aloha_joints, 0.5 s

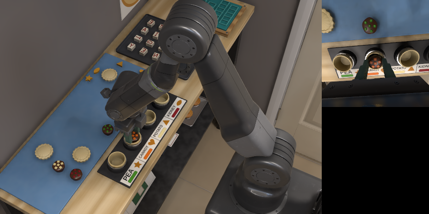R joints -10 39 104 0 36 10, 473 5 51, 0 0 -100, -1 -100 0, 35. Torso joints 508. Base. Camera 13 663 1226, 29 -54 -79, -88 -48 0
[-0.169, 0.682, 1.821, 0.003, 0.636, 0.174, 0.32, 0.508, 0.000, 0.000, 0.000]

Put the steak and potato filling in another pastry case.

[-0.172, 0.678, 1.823, -0.008, 0.636, 0.186, 0.43, 0.508, 0.000, 0.000, 0.000]
